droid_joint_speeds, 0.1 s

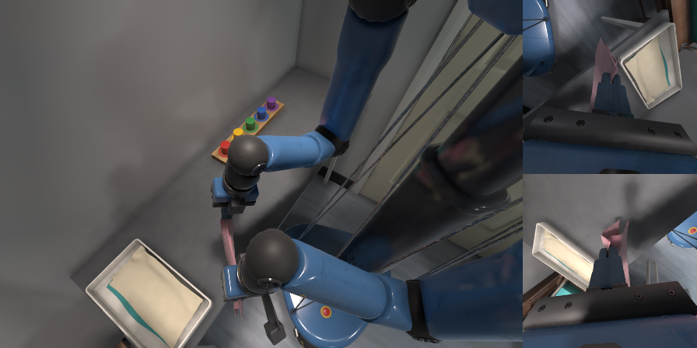R joints -26 -5 131 -9 -111 -66, 401 -95 176, 29 -1 -96, -95 4 -29, 2. L joints -25 -4 130 -7 -110 -71, 408 92 177, 30 -1 -96, 95 -4 30, 2. Torso joints 713. Base. Camera 379 191 748, -13 -55 -83, -97 24 -1

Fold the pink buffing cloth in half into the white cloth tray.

[0.01, 0.00, 0.00, 0.01, 0.00, -0.01, 0.98, -0.01, 0.01, -0.01, 0.00, 0.00, 0.01, 0.98, 0.000, 0.009, -0.003, 0.27]
